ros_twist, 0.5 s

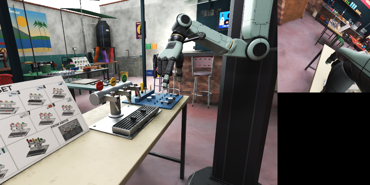R 374 -236 1019, 0 0 -100, 100 -2 0, 82, tips 20 -13 147, 19 125 148, 8 53 90, -13 49 80. Base. Camera 983 29 1149, -79 -57 -25, -58 82 -4

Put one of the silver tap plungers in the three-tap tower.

twist: {linear: {x: 0.000, y: 0.000, z: 0.000}, angular: {x: 0.00, y: 0.00, z: 0.00}}
gripper: {position: 0.082}
thumb: {thumb_x: 0.000, thumb_y: 0.000, thumb_z: 0.000}
index: {index_x: 0.000, index_y: 0.000, index_z: 0.000}
middle: {middle_x: 0.000, middle_y: 0.000, middle_z: 0.000}
ring: {ring_x: 0.000, ring_y: 0.000, ring_z: 0.000}
cmd_vel: {linear: {x: 0.000, y: 0.000}, angular: {z: -0.143}}
